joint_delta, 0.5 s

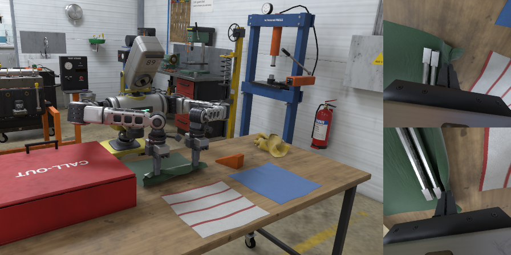R joints 105 30 -101 89 -77 87 -32, 479 -119 54, 0 0 -100, 100 0 0, 2. L joints 93 23 -84 87 92 -97 -26, 475 70 51, 0 0 -100, 100 0 0, 2. Torso joints 253. Base. Camera 1460 -672 573, -78 56 -28, 57 82 5

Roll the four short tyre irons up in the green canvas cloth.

R536539488607457458568501 L510529490595455531562498 T504 B500500500
